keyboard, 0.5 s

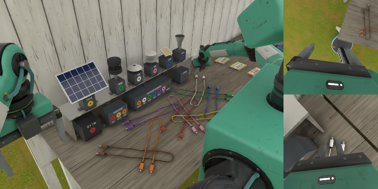R 354 751 1353, -8 87 49, 99 0 16, 31. L -243 361 318, -1 100 0, 68 1 73, 110. Base. Camera 814, -3 57 82, 100 5 0

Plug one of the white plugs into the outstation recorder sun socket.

R> d1 f44 w1 q5
